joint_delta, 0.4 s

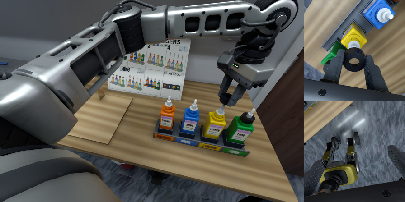R joints 148 47 -101 101 136 -113 60, 310 -212 444, 0 0 -100, 0 -100 0, 110. L joints 99 18 -88 81 -83 97 26, 481 51 213, -1 1 -100, 60 80 0, 33. Torso joints 480. Base. Head 37 42. Camera 107 50 470, 59 45 -67, 60 -80 0

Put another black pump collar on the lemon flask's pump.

L495499498501496494504489 B500500500 E499499
